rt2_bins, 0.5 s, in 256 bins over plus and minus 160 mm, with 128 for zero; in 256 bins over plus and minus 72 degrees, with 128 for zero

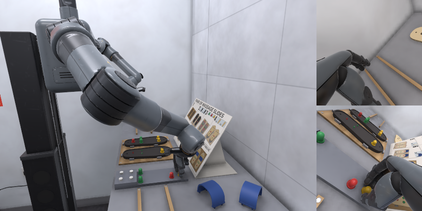R 429 -198 33, 0 1 -100, 14 99 1, 19, tips 17 29 123, 25 65 124, 6 65 124, -13 41 66. L 360 404 173, 0 0 -100, -40 -92 -1, 96, tips 17 12 122, 29 -106 124, 6 -107 125, -13 -40 67. Base. Camera 174 -812 479, 26 94 -23, 96 -27 -3

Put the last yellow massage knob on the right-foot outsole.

0 128 128 128 128 128 128 244 128 131 128 128 124 128 128 124 128 128 128 128 128 128 128 128 128 128 0 128 128 128 128 128 128 128 128 128 128 128 128 128 128 128
